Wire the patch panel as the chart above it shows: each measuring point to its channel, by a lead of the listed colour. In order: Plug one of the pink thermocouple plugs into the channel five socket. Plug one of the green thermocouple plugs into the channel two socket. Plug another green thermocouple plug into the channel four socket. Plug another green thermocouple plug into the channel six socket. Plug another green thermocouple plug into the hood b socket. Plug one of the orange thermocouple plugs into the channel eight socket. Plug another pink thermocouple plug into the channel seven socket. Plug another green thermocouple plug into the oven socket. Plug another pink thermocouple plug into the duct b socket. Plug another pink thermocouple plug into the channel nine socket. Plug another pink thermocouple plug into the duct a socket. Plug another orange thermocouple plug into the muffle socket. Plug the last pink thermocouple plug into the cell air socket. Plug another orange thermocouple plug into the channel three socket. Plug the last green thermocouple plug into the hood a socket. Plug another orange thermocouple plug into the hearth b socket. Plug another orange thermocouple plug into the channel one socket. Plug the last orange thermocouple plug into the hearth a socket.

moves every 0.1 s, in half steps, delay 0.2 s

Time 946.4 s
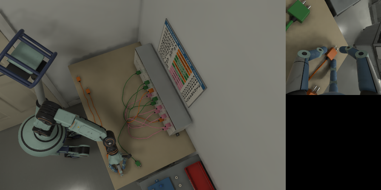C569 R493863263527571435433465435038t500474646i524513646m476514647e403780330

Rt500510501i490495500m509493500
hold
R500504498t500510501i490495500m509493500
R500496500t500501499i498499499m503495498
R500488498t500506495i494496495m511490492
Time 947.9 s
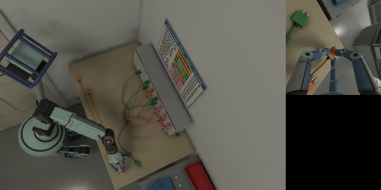C569 R493854264527571435433465435019t500480646i510506643m482512646e399779332

hold
R490472510
R483444525
R476426547
R472424563
R473428579t500507497i500500499m507491496
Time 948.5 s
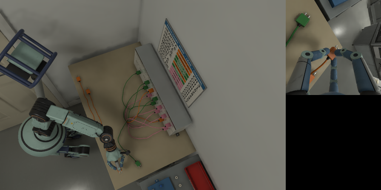C569 R490847267527571435433465435019t500480646i510506643m482512646e395778333

R477436589t500509497i498499498m509490495
R485446595500492502500t500510496i496498498m511489494
R487454600500480500500t500511495i495497497m512487493
R491462606502470500500t500513494i494496497m514486491
R496470608502466500500t500514493i494497496m515485490
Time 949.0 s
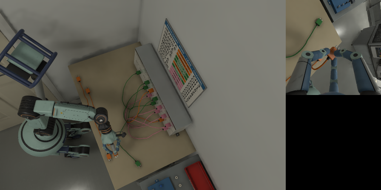C569 R485829290530571436436465432017t500481646i508505641m483512646e381775335

R502478608502464502500i496498498
R504484608502460500500i498499499m513483491
R507492604502460500500
R509496604502460500500
R513502602502460500500
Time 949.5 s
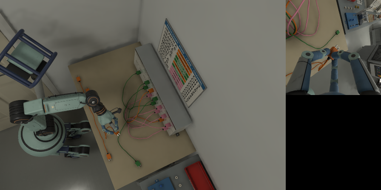C569 R485822320549571449461465415012t500482645i502502638m485513646e371774329

R515506598502460500500m512482491
R519510595504460502500
R521514595504458502500m511481491
R523518595502458500500
R523522595502458500500
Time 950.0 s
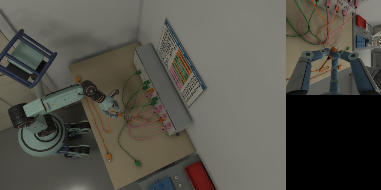C569 R490823347563572471494466406011t500482645i502502638m485513646e373774324

R527526591502460500500
R529528591502460500500
R533532595502458500500
R537536593502458500500
R541542593502460500500
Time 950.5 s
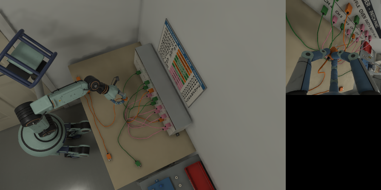C569 R497829372569572496529467410011t500481645i502501638m484513646e380775327

R543546593502460500500m511480491
R547548591502462500500
R551548584502466500500
R552548574502476500500
R548542562502484500500
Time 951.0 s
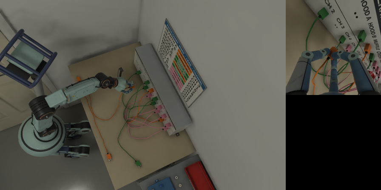C569 R509841397566572520559468426012t500481645i502501638m483512646e395777336

R539528545
R529514525
R516508511t501511495i503502502m510483492
R506504504t501507498i508504505m505488496
Rt501505498i509505505m504491497
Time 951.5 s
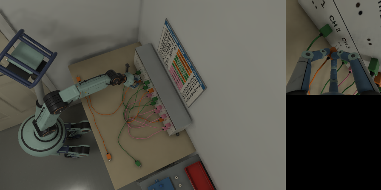C569 R519848410563572527566468432012t500481646i502501638m483512646e408783345

Rt501507497
Rt501507497
R502500500500500498500t501507497
R506500500496498496500
R512500502492496496500
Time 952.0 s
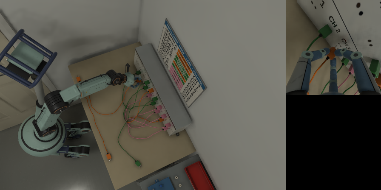C569 R520849410564572527566468431020t500480646i511506643m481511647e409784346

R512500504
R510500504
R510500504
R510500504
hold
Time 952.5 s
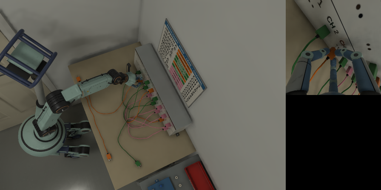C569 R522849410565572526566464434020t500480646i511506643m481511647e411785347

hold
Rm507492496
hold
R502500502t501508497i498499499m509491495
R506502504500498498500t501512495i493496496m514488492
R510504504500496498500t501513494i492495495m515487491
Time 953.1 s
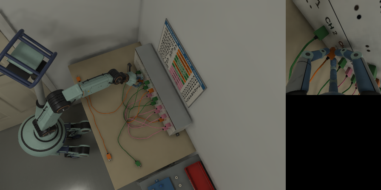C569 R523849411565572526566464434020t500480646i511506643m481511647e412785348

R516506505502494498500t501516493i491495495m518486490
R518506509t501518491i492495495m521483487
R520504509t501520490i491495495m524482484
R520506511t501522488i491495494m527479481
R516506507t500525486i491495493m531480477
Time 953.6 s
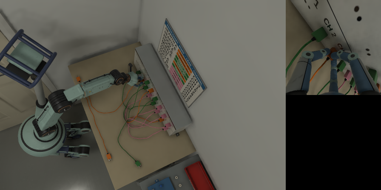C569 R526849412565571528568464436010t500482645i500500637m483512646e413786349

Rt500527484i489494491m534479474
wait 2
R508504504t500514493i495497496m519488490
R502502500t500499500i500500501m500499500
R498502498t500498500i502501501m498500500
R494500496t500496500i504503501m496501500
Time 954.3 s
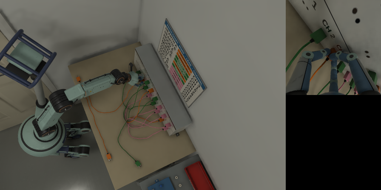C569 R526849412564571528568464436012t500482645i498498635m483512646e414787349

R486500494t500493500i515509505m494502500
R478492489t500492500i519511508m493502500
R467470485500504500500t500495501i518510509m496501501
R459448479500508500500t500499501i513507506m499500500
R457428467500516500500i508505503m501499500
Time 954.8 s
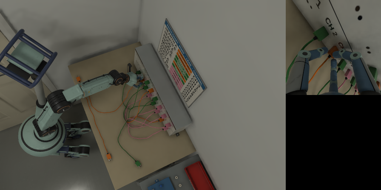C569 R523848411565571529568464436027t500474646i509505640m477514646e411785347

R458418453500524502500i505503502
R466418441500530502500
R474422429500532500500
R481428417500534500500
R487438410498536502500
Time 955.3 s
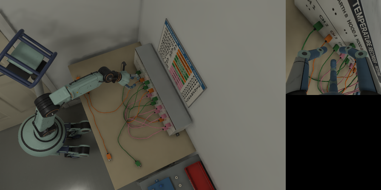C569 R513830400569571518556465425038t500473647i523513646m476514646e399779339

R493450404498536502500
R497460400500536500500
R501470396500538500500
R502480392498538500500
R506490390498538500500
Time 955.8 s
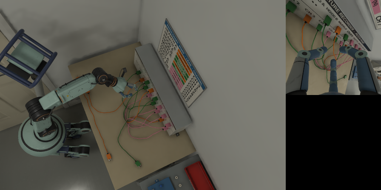C569 R509814375571571496530465411038t500473647i523513647m476514646e390776333

R506498390500538500500
R508508390500538502500
R510516390498538500500
R510526392498536500500
R511532394498534500500
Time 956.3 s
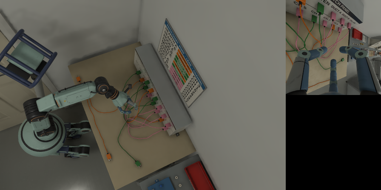C569 R510812345565571473498466406038t500473647i523513647m476514646e388776333

R511538394500532500500
R511544398500530500500
R511552402498526500500
R511560404498520500500
R511564408
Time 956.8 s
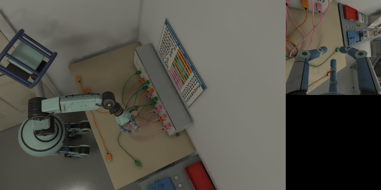C569 R512821316554571455470466411038t500473647i523513647m476514646e392777334

R509570410
R509576416
R509580424
R508580434
R504574448
